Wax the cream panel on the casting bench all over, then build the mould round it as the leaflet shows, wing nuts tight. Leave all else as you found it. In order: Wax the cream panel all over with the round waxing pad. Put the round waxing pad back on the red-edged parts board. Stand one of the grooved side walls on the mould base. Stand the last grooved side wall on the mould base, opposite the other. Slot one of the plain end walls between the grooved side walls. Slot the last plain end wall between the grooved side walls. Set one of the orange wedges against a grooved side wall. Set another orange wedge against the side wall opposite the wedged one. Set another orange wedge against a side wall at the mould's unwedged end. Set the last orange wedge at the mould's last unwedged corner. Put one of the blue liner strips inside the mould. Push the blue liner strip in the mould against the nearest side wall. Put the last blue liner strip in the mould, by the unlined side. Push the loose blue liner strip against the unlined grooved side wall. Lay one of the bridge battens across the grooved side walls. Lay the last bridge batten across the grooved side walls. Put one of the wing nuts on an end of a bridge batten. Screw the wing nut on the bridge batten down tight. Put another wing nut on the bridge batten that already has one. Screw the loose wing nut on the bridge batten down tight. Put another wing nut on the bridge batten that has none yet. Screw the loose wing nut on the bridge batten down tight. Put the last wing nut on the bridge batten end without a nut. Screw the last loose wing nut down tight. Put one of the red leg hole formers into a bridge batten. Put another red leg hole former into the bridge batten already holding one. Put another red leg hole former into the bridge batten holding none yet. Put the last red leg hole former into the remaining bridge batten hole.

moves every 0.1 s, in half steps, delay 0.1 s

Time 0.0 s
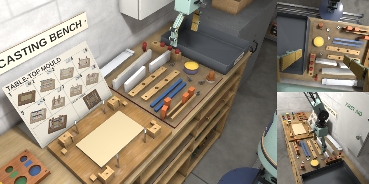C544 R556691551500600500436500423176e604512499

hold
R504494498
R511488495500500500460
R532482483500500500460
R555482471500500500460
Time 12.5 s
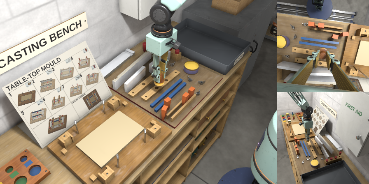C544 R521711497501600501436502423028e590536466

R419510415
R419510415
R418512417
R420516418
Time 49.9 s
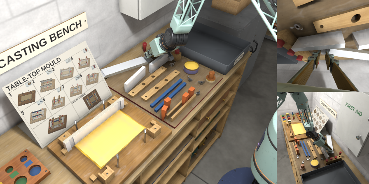C544 R514732570468574560412500453025e574559496

R486474470494484494500
R480478461492476490500
R471478456489468488540
R469478456487464487540
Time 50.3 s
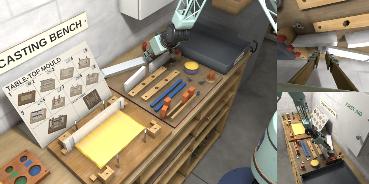C544 R511727563465576554417502444025e579553492

R469482459488464485540
R469486463488464485538
R467488467488464485500
R470490473490464486500
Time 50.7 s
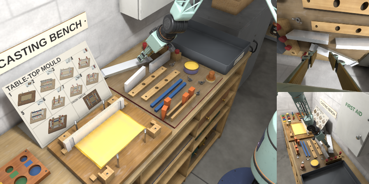C544 R505723555462584540434505425063e584548490

R466492476491466487500
R466490478491466487500
R462490481494464484500
R461492482495464485500
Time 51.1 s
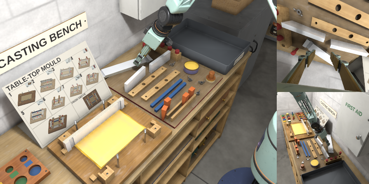C544 R500722550463589525454506411073e585548491

R465496485495464485500
R465500487495464485500
R465500492496462483500
R466502495496464483500
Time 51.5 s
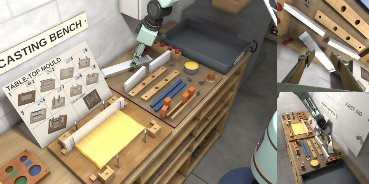C544 R493721547469594514479507402073e581551492

R467506500498464485500
R466506502498464484500
R467508503498466485500
R465510506499466483500
